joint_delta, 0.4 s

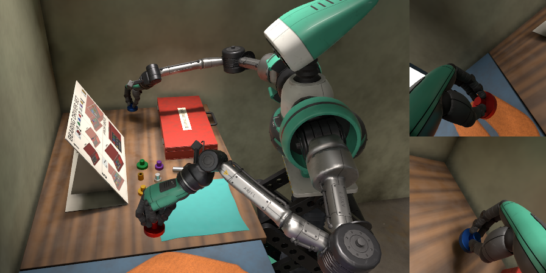R joints 89 56 -88 73 42 -62 73, 671 -454 84, 13 -11 -99, 74 -65 17, 9, tips 15 35 123, 23 58 125, 5 60 125, -10 42 56, -22 42 51. L joints -9 70 25 136 48 -75 46, 458 345 166, 17 3 -99, -97 -17 -17, 9, tips 13 -34 123, 23 -55 124, 5 -59 125, -10 -43 56, -22 -42 51. Torso joints 219. Base. Camera 338 1019 810, 1 -86 -51, -100 -2 3

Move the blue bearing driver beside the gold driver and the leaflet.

R511539495708483448530491t501516495i498492497m500492497r500501500l501500500 L499500499500498501500491t498483493i500503500m500513494r500500500l500500500 T501 B500500500
